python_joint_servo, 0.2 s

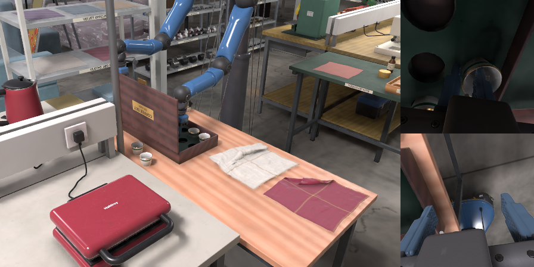R joints -10 36 67 0 -103 10, 634 -120 161, 0 0 -100, 0 -100 0, 94. L joints 12 27 61 12 -90 -9, 583 280 45, 1 -20 -98, 6 -98 20, 22. Torso joints 775. Base. Camera 1582 1549 927, -59 -65 -48, -75 66 3
right.servo_j([-0.171, 0.632, 1.169, 0.000, -1.801, 0.171])
right.gripper.move(0.094)
left.servo_j([0.216, 0.466, 1.070, 0.202, -1.567, -0.158])
left.gripper.move(0.022)
torso.move(0.775)
base.move(0.000, 0.000, 0.000)

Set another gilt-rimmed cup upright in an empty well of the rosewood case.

right.servo_j([-0.171, 0.633, 1.167, 0.000, -1.801, 0.171])
left.servo_j([0.219, 0.463, 1.097, 0.201, -1.591, -0.156])
